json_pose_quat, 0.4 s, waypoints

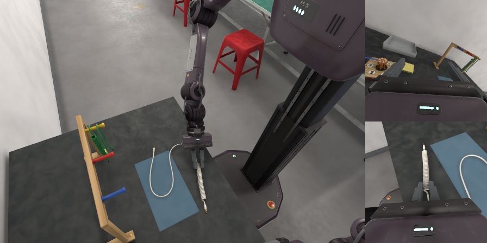R 352 -33 24, 25 66 -71, 93 -36 0, 15. L 419 340 184, 96 -28 -7, -24 -90 37, 110. Base. Camera 583 253 777, -29 -53 -80, -88 47 1
{"right": {"position": [0.352, -0.033, 0.024], "rotation": [0.218, -0.761, -0.524, -0.314], "gripper": 0.015}, "left": {"position": [0.419, 0.340, 0.184], "rotation": [0.221, 0.731, 0.034, 0.645], "gripper": 0.110}, "base": [0.000, 0.000, 0.000]}

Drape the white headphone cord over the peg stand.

{"right": {"position": [0.355, -0.032, 0.104], "rotation": [0.218, -0.761, -0.524, -0.316], "gripper": 0.000}, "left": {"rotation": [0.221, 0.731, 0.033, 0.645]}}
